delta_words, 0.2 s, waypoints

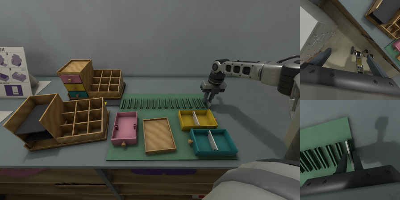R 329 463 529, 0 100 0, 100 0 0, 19. L -474 184 61, 0 100 0, 87 0 49, 110. Base. Head -30 41. Camera 1342, 0 66 75, 100 0 0

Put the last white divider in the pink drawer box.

R down 2 tipaway 0 L right 0 B500500500
